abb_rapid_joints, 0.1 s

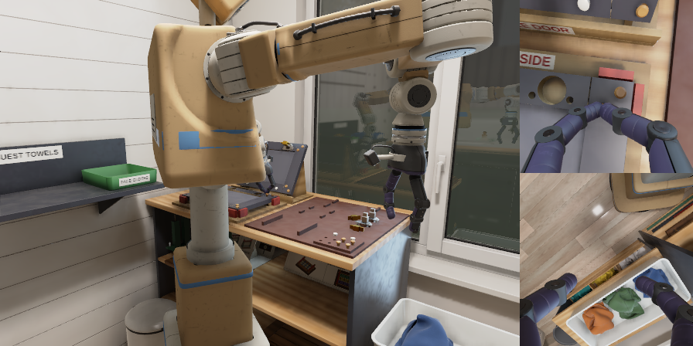R joints 104 53 -103 122 -84 5 77, 322 -333 1091, 0 0 -100, 17 99 0, 61, tips 0 -39 146, 0 38 147. L joints 81 71 -120 93 -40 -23 -122, 369 548 936, 29 23 -93, 64 -77 1, 0, tips 0 1 142, 0 -10 147. Torso joints 664. Base. Camera -159 -851 1310, 33 93 -19, 94 -33 0
T_ROB_R: MoveAbsJ [103.5,53.2,-103.4,121.5,-83.7,5.4,77.4], vmax, fine, tool0;
T_ROB_R: g_MoveTo 60.8;
T_ROB_R: Set_thumb [0.0,-38.9,146.3];
T_ROB_R: Set_index [0.0,38.5,146.9];
T_ROB_L: MoveAbsJ [81.1,70.5,-119.5,92.7,-40.4,-23.4,-121.8], vmax, fine, tool0;
T_ROB_L: g_MoveTo 0.0;
T_ROB_L: Set_thumb [0.0,0.8,142.4];
T_ROB_L: Set_index [0.0,-9.7,146.9];
Set_torso [664.1];
Set_base [0.0,0.0,0.0];

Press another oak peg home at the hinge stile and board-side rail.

T_ROB_R: MoveAbsJ [103.7,53.0,-103.3,121.5,-83.9,5.7,77.6], vmax, fine, tool0;
T_ROB_R: g_MoveTo 60.6;
T_ROB_R: Set_index [0.0,38.8,146.9];
T_ROB_L: MoveAbsJ [78.9,69.1,-120.3,90.6,-38.0,-22.3,-122.3], vmax, fine, tool0;
T_ROB_L: Set_thumb [0.0,-20.5,129.1];
T_ROB_L: Set_index [0.0,33.4,116.0];
Set_torso [663.1];
Set_base [0.1,0.0,0.0];
